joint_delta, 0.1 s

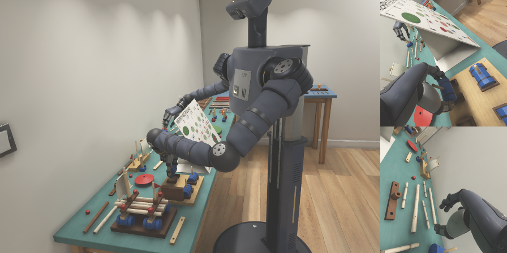R joints 126 131 -136 78 139 -54 -113, 288 -622 92, 47 -3 -88, 76 53 39, 38, tips 15 21 125, 23 73 126, 6 73 125, -10 40 66, -21 39 60. L joints 51 10 -72 80 83 -72 -63, 418 -90 71, 1 0 -100, 52 86 0, 51, tips 15 -14 124, 24 -80 125, 6 -80 125, -10 -42 56, -22 -41 51. Torso joints 730. Base. Camera 637 893 620, -29 -90 -33, -94 33 -7

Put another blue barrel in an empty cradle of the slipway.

R500500500500500500500499t500500500i500501500m500501500r500500500l500500500 L496490495480509491469485t501482498i499509499m500509498r499500500l501501501 B500500500
